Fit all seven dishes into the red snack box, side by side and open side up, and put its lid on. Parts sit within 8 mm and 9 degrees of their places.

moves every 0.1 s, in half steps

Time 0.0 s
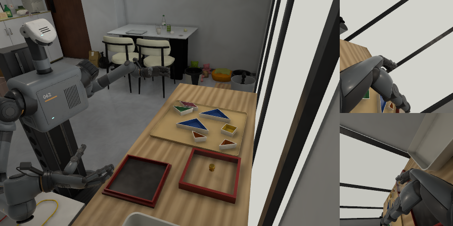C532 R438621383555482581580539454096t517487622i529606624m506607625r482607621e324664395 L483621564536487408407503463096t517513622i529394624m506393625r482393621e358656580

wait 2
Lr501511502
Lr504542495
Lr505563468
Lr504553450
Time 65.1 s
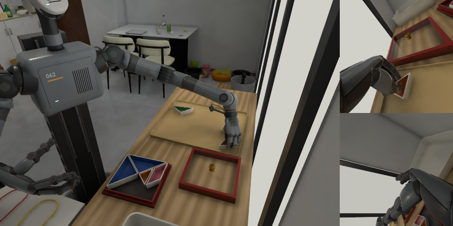C532 R429592352577482562563539433096t517487622i529606623m506607625r482607621e324635397 L571676464500600500486500599007t517466624i524442625m506442624r487459566e493608525

Lt500495500i500505500m500504500
Li500505500m500504500
L500498500t500496500m500504500
L500494500t501492497i500504498m500503498
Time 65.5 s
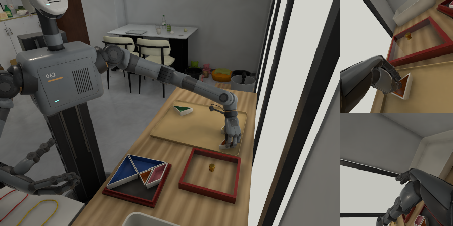C532 R429592352577482562563539433096t517487622i529606623m506607625r482607621e324635397 L571676463500600500486500599001t517463624i524446625m506446625r487459566e493608525

L500486502t503476490i499511495m500509494r500500498
L500472502t505464480i499517491m500515490r500500497
L500458500t506464479i498519490m500516490
L500450500t506464480i498520490m500517490r500500497
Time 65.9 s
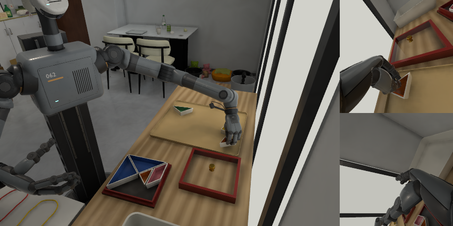C532 R429592352577482562563539433096t517487622i529606623m506607625r482607621e324635397 L571671463500600500486500599000t516460623i524447624m506447623r487459564e493606527

L500452500r500500497
L500472500
L500490500r500500497
hold
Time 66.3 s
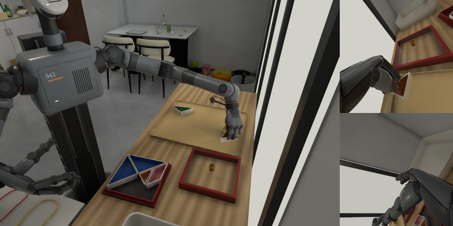C532 R429592352577482562563539433096t517487622i529606623m506607625r482607621e324635397 L571664463500600500486500599000t516460623i524447624m506447623r487459561e494604529

hold
L488488495500502500500r500499498e499490514
L473474487
L455464478500504500500
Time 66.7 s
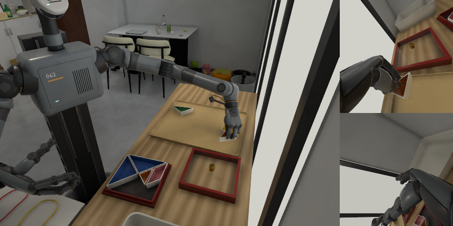C532 R429592352577482562563539433096t517487622i529606623m506607625r482607621e324635397 L569663462500600500487500599000t516460623i524447624m506447623r487459558e493602532

L437460467500508500500r500499499
L420466459500510500500
L412474454500510500500
L408486452500510500500
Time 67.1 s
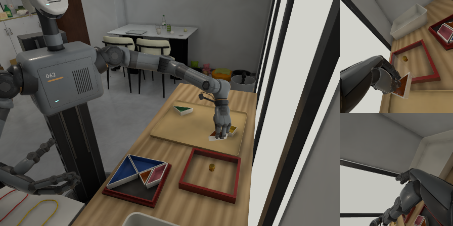C532 R429592352577482562563539433096t517487622i529606623m506607625r482607621e324635397 L552655453500600500493500600000t516460623i524447624m506447623r486458557e491599540

L408494452500510500500e495488518
L406498450500510500500e496494510
L406498450500510500500
L406500450500510502500
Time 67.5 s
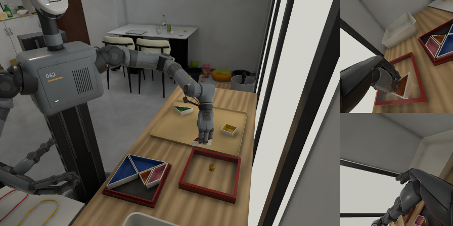C532 R429592352577482562563539433096t517487622i529606623m506607625r482607621e324635397 L531654442501600500501500600000t516460623i524447624m506447623r486458557e490598543

L408498450500510502500
L408500450500512500500
L408500450500512500500
L408498450500510500500
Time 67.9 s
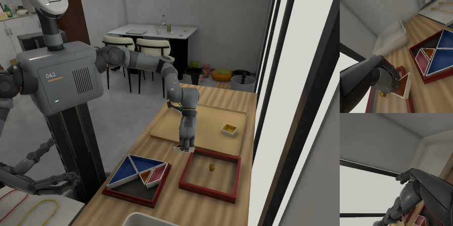C532 R429592352577482562563539433096t517487622i529606623m506607625r482607621e324635397 L511654432500600501510499600000t516460623i524447624m506447623r486458557e490602540

L408498448500510500500
L408500450500510500500
L408498450500510500500
L406498450500510500500
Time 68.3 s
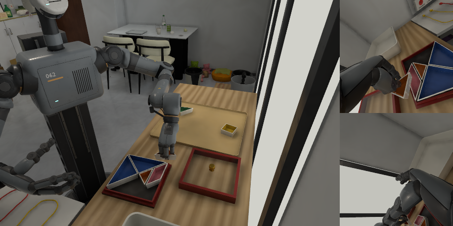C532 R429592352577482562563539433096t517487622i529606623m506607625r482607621e324635397 L490654420501600501517499599000t516460623i524447624m506447623r486458557e490608532

L406500450498510502500
L406500450498512502500
L408502450500512500500
L408508450500510500500
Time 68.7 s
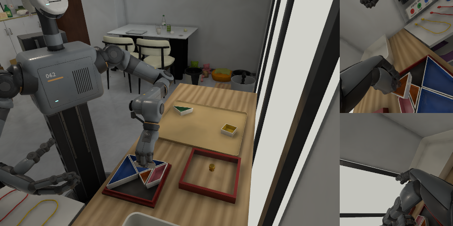C532 R429592352577482562563539433096t517487622i529606623m506607625r482607621e324635397 L470655409500600501525499597000t516460623i524447624m506447623r486458557e489616520

L410516452500510500500
L420530455500508500500t507465480i498521489
L430540463500508500500
L449538474
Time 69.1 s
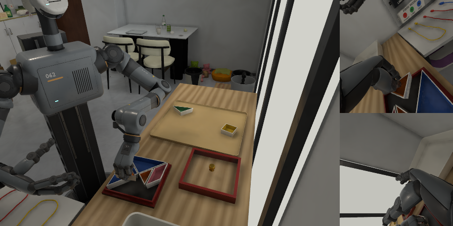C532 R429592352577482562563539433096t517487622i529606623m506607625r482607621e324635397 L454660401500600501531499595000t517460623i524447624m506447623r486458557e485623507

L467528483498504500500
L486514493
L496504498
hold
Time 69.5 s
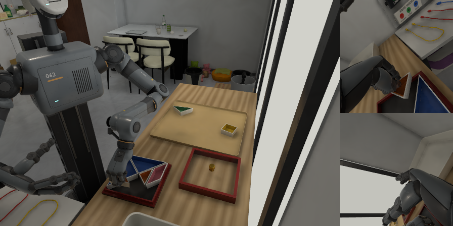C532 R429592352577482562563539433096t517487622i529606623m506607625r482607621e324635397 L447665398500600501534499594000t517460623i524447624m506447623r486458557e483625504

hold
L498508500
L496516500502502498500
L496518500
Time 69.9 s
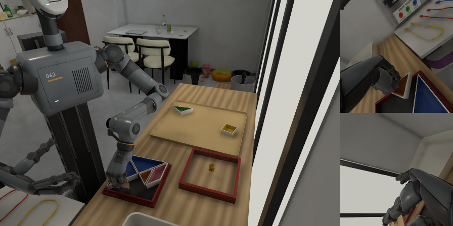C532 R429592352577482562563539433096t517487622i529606623m506607625r482607621e324635397 L447667398501600501534498594000t517460623i524447624m506447623r486458557e482626504

L498520500
L500526500
L498528500
L492528500498498500500
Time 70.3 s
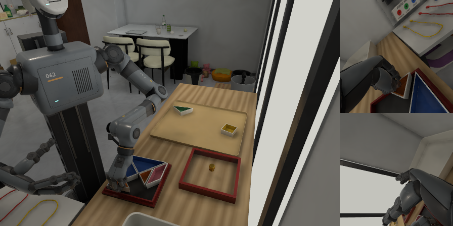C532 R429592352577482562563539433096t517487622i529606623m506607625r482607621e324635397 L446673398501600501534498594000t517460623i524447624m506447623r486458557e481627504

L486524499496498502500
L484516499494500502500
L488510501494500502500
L494504500
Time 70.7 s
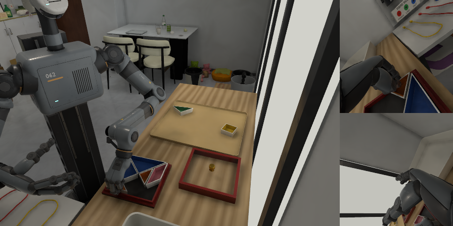C532 R429592352577482562563539433096t517487622i529606623m506607625r482607621e324635397 L443676397500600498534502594000t517460623i524447624m506447623r486458557e478630506

L498502500
hold
hold
Lt505473487i499516493m500512494
Lt501490497i500506498m500504498
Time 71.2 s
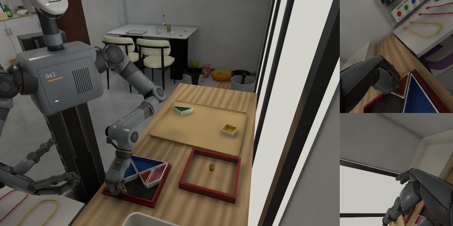C532 R429592352577482562563539433096t517487622i529606623m506607625r482607621e324635397 L443676397500600498534503594000t517460623i524447624m506447624r486458557e478630506

Lt500501500i500499500m500499500
Lt500501500i500499500
Lt500501500i500498500m500498500
Lt500501500i500498500m500498500
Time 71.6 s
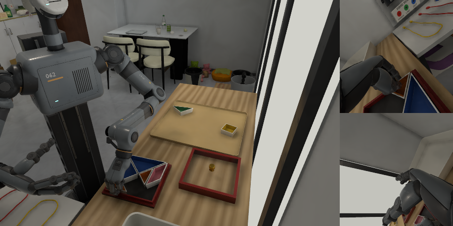C532 R429592352577482562563539433096t517487622i529606623m506607625r482607621e324635397 L443676397500600498534502594002t517463623i524444625m506445624r486458557e478630506

Lt500505500i501494500m500494500r500501501
Lt500508500i501492500m500492500r500501505
Lr500502506
Lt500504500r500502506
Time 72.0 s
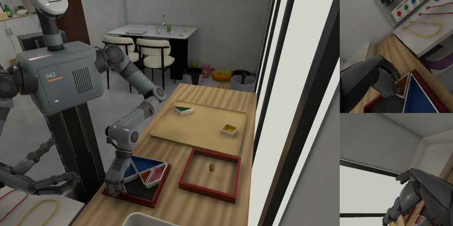C532 R429592352577482562563539433096t517487622i529606623m506607625r482607621e324635397 L443676397500600498534502594016t516470623i525437625m506437624r487459562e478630506

L500496500i500499500r500501505
L500478500
L502456502
L512430507500498500500r500500501
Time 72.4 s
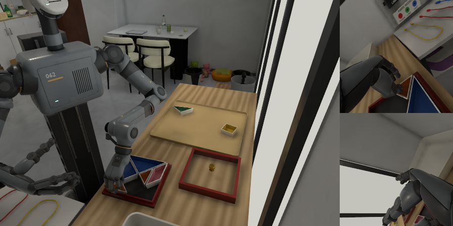C532 R429592352577482562563539433096t517487622i529606623m506607625r482607621e324635397 L444670397499600497534503594017t516470623i525436625m506436624r487460566e479629506

L529414515498494500500
L555426528496488498500
L578450539492482496500
L592476548486478497500
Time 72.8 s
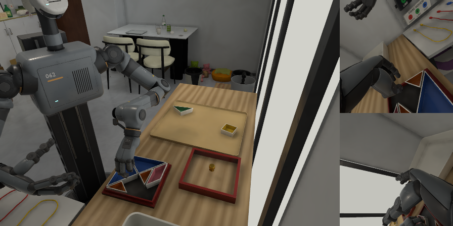C532 R429592352577482562563539433096t517487622i529606623m506607625r482607621e324635397 L457655403502600492523507597018t516470623i525436625m506436624r487460566e485623514

L598492552482476495500
L598500554480476491500
L596502554482476489500
L594502556483476487500
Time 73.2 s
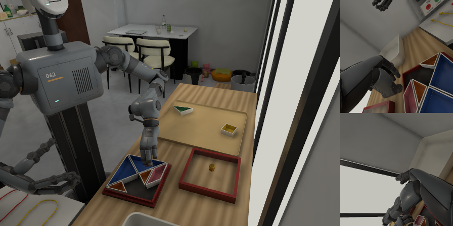C532 R429592352577482562563539433096t517487622i529606623m506607625r482607621e324635397 L479655415510597479507521598018t516470623i525436625m506436624r487460566e482619535

L596502556486476489500
L594502556490476490500
L595504558494476492500
L595502558498476494500
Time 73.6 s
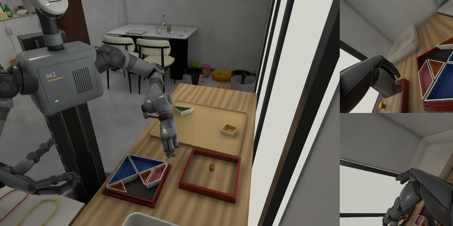C532 R429592352577482562563539433096t517487622i529606623m506607625r482607621e324635397 L500655427520594474492528596018t516470623i525436625m506436624r487460566e477615550

L593502558500476496500
L591502558502476498500
L589502560502478498500
L591500562500478498500
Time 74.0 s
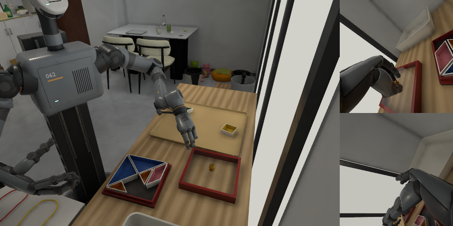C532 R429592352577482562563539433096t517487622i529606623m506607625r482607621e324635397 L517655438525594478478528594018t516470623i525436625m506436624r487460566e475610557

L591500564500476498500
L589500564500476498500
L587500564500476498500
L587500564500476500500
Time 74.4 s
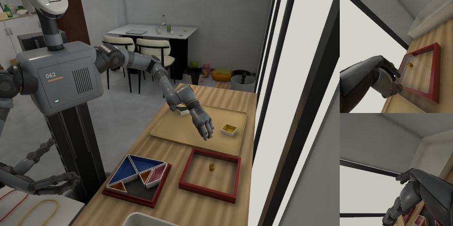C532 R429592352577482562563539433096t517487622i529606623m506607625r482607621e324635397 L539655454530594483460528587018t516470623i525436625m506436624r487460566e473607561

L587502566502476504500
L587500566504476510500
L587500564507476516500
L587500564507476522500
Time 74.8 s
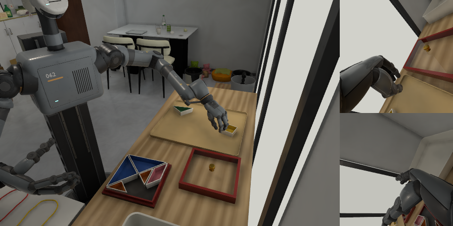C532 R429592352577482562563539433096t517487622i529606623m506607625r482607621e324635397 L559655469524597492443521579018t516470623i525436625m506436624r487460566e476600560

L585502564507476526500
L585506566507476526500
L583514567505476526500
L575534563503478522500
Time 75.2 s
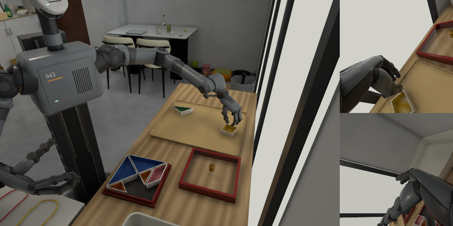C532 R429592352577482562563539433096t517487622i529606623m506607625r482607621e324635397 L577657484506600498426505567018t516470623i525436625m506436624r487460566e485593554

L564550555503480516500
L546552540502486508500
L529542527502490502500
L513524513
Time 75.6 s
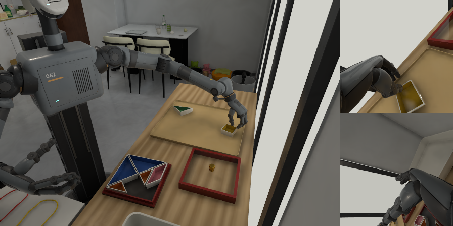C532 R429592352577483562563539433096t517487622i529606623m506607625r482607621e324635397 L586666492500600500420500560018t516470623i525436625m506436624r487460566e488600545

hold
hold
hold
L500506500
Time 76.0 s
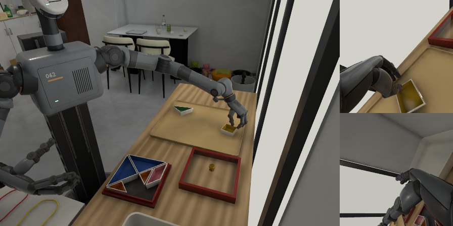C532 R429592352577482562563539433096t517487622i529606623m506607625r482607621e324635397 L586667492500600500420500560018t516470623i525436625m506436624r487460566e488600544

L498514502502502500500t500499501i500502500m500501501
L498524500t501496499i500503499m500501499
L500532500t500499500i500502500m500501500
L500532500t500495500i500505500m500505500
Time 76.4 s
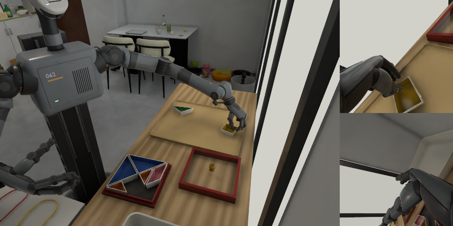C532 R429592352577482562563539433096t517487622i529606623m506607625r482607621e324635397 L586673492500600501420499560014t517468623i525438624m506437624r487460566e488603543

L500524500t500497501m500503501
Li500505500m500504500
Lt500495500i500505500m500505500
L500498500t500495500i500505500m500505500
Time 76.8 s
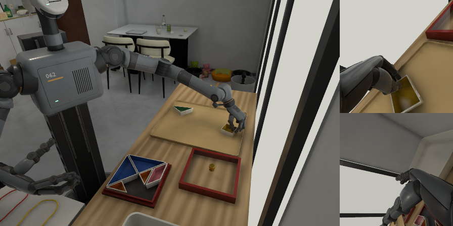C532 R429592352577482562563539433096t517487622i529606623m506607625r482607621e324635397 L586675492500600501420500560003t517463624i524444625m506443625r487460566e488604542

Lt500494500i499505500m500505500
Lt500497500i500502500
Lt502484493i499508496m500506496r500500499
L500496500t504470485i499515493m500513492r500500497
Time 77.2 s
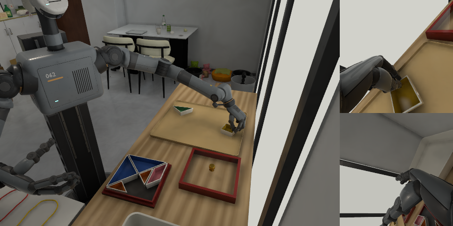C532 R429592352577482562563539433096t517487622i529606623m506607625r482607621e324635397 L586675492500600501420499560000t517461624i524446625m506446624r487460566e488604542

L500488500t506462477i498520489m500517489
L500470500t506463479r500500497
L498458500i498521490m500517490r500500497
L498450500r500500497
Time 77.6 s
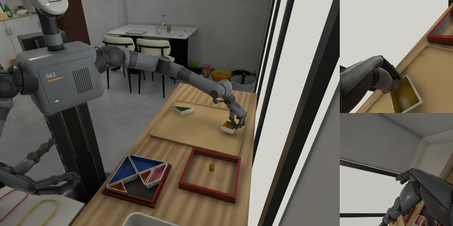C532 R429592352577482562563539433096t517487622i529606623m506607625r482607621e324635397 L586669492500600501420500560000t516459623i524446625m506446624r487460562e488602544

L498452500r500500497
L500468500
Lt507464479r500499497
hold
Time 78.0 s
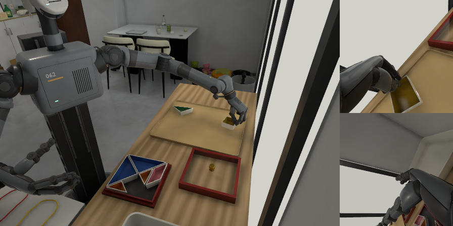C532 R429592352577482562563539433096t517487622i529606623m506607625r482607621e324635397 L586663492500600501420500560000t516459623i524446625m506446624r487459559e488599546

hold
L490488492i498521489r500499499
L475474483500502500500
L457464468500506500500
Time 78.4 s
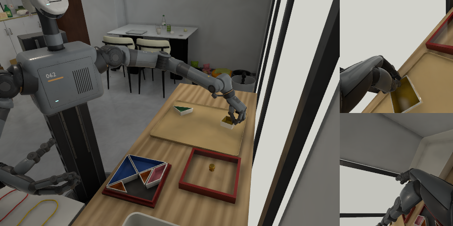C532 R429592352577482562563539433096t517487622i529606623m506607625r482607621e324635397 L582660490500600501421500561000t516459623i524447625m506446624r487458557e487597548

L440462455500506500500r500499499e489464532
L428468443500508500500
L419478437500510502500
L415488436500508502500
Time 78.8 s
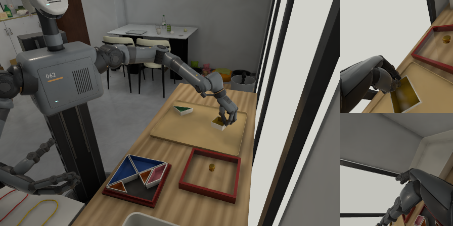C532 R429592352577482562563539433096t517487622i529606623m506607625r482607621e324635397 L566654477500600501425500566000t516459623i524447625m506446624r486457556e485590554

L415496436500508502500
L415498434500510502500
L415500434500510502500
L417498433498510502500
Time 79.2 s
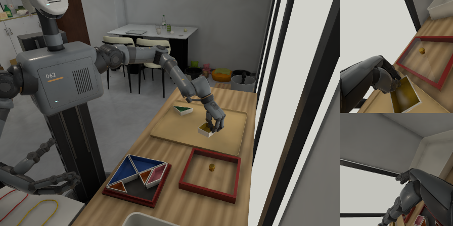C532 R429592352577482562563539433096t517487622i529606623m506607625r482607621e324635397 L547654462499600501430499571000t516459623i524447625m506446624r486457556e484591556

L417498433498510502500
L415500434500510502500
L415500434500508502500
L417498433498508502500
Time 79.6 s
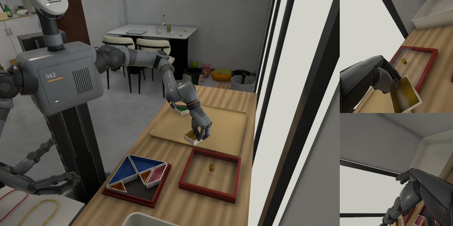C532 R429592352577482562563539433096t517487622i529606623m506607625r482607621e324635397 L529654448498600500435498576000t516459623i524447625m506446624r486457556e484597552

L415498434498510502500
L415498434500510502500
L415498434500510502500
L415500434500510502500
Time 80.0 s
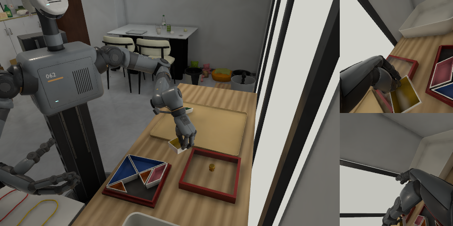C532 R429592352577482562563539433096t517487622i529606623m506607625r482607621e324635397 L510654433497600500440498580000t516459623i524447625m506446624r486457556e486606545

L415500434498510502500
L415498434498510502500
L415498434500510502500
L415500434500510500500
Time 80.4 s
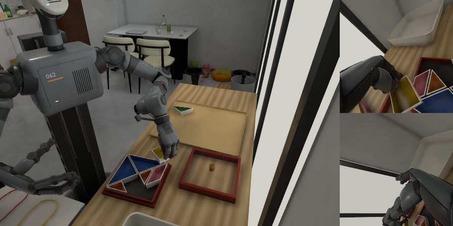C532 R429592352577483562563539433096t517487622i529606623m506607625r482607621e324635397 L491654419496600500446498584000t516459623i524447625m506446624r486457556e487615531

L415502434500510500500
L417508433500508502500
L419516435498508502500
L425530441498508502500
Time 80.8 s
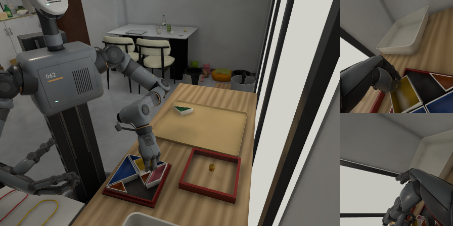C532 R429592352577482562563539433096t517487622i529606623m506607625r482607621e324635397 L473657405496600500452498588000t516459623i524447625m506446624r486457556e484623515

L436540451500508502500
L452536464t508464480i498522489
L469528477500504502500
L486514489
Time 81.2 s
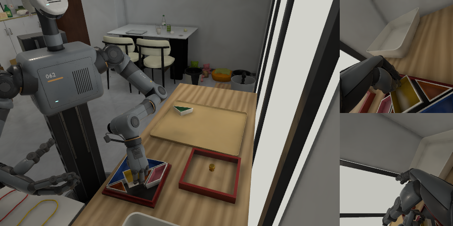C532 R429592352577482562563539433096t517487622i529606623m506607625r482607621e324635397 L464664398495600501455497589000t517459623i524447625m506446624r486457556e480628506

L496504498498500500500
hold
hold
hold
hold
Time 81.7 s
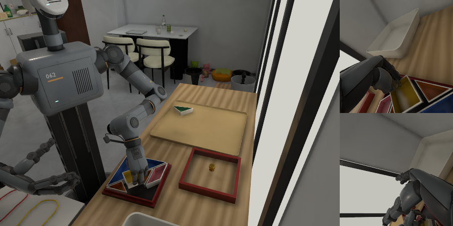C532 R429592352577482562563539433096t517487622i529606623m506607625r482607621e324635397 L464665398495600500455498589000t517459623i524446625m506446624r486457556e480629506

L498506500502500498500
L496512498502502498500
L496516498
L498520500
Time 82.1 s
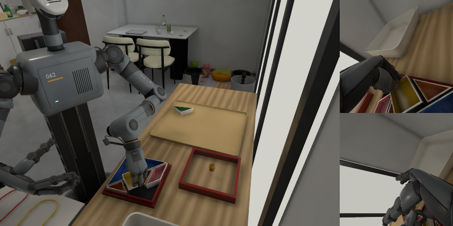C532 R429592352577482562563539433096t517487622i529606623m506607625r482607621e324635397 L463668397496600501456497590000t517459623i524446625m506446624r486457556e479629506

L500526502e498500502
L500528500
L500528502
L496526504
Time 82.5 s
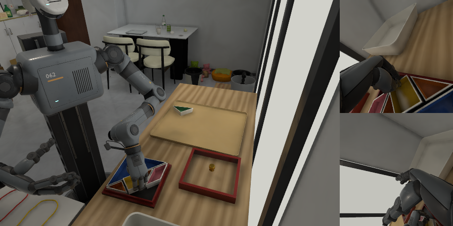C532 R429592352577482562563539433096t517487622i529606623m506607625r482607621e324635397 L463673398496600501456497590000t517459623i524446625m506446624r486457556e478630506

L498518504498500498500
L498510502496500496500t508464479m500516491
hold
hold
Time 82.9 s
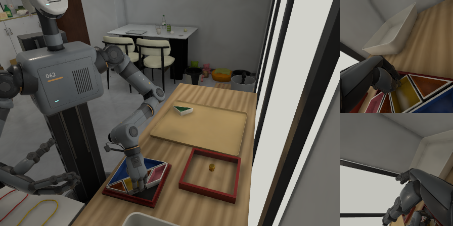C532 R429592352577482562563539433096t517487622i529606623m506607625r482607621e324635397 L463676398498600499456500590000t517459623i524446625m506446624r486457556e477631508

L500500500
hold
Lt506472486i499517492m500512494
Lt502490497i500506498m500504498
Lt500501500i500499500m500499500
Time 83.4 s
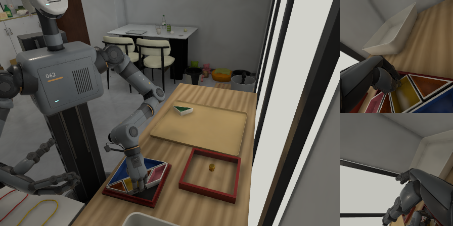C532 R429592352577482562563539433096t517487622i529606623m506607625r482607621e324635397 L463676398498600499456500590000t517460623i524446625m506446624r486457556e477631508

Lt500501500i500499500m500499500
Lt500501500i500498500m500498500
Lt500501500i500498500m500498500
Lt500505500i501494500m500494500r500501502
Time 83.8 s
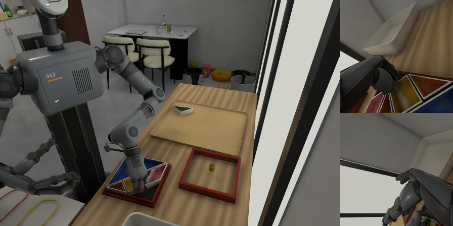C532 R429592352577482562563539433096t517487622i529606623m506607625r482607621e324635397 L463676398498600499456500590003t517462624i524443625m506443624r486457556e477631508

Lt500509500i501492500m500492500r500501505
Lt500507500m500494500r500501505
Li500497500r500501505
Lr500501505
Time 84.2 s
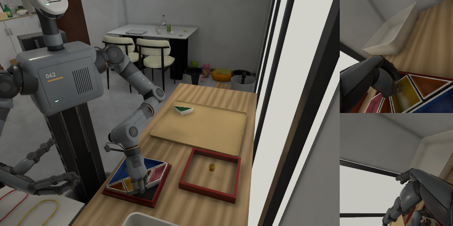C532 R429592352577482562563539433096t517487622i529606623m506607625r482607621e324635397 L463676398498600499456500590017t517470623i525436625m506436624r487459562e477631508

Lr500501505
L500496500
L500480502
L502456502
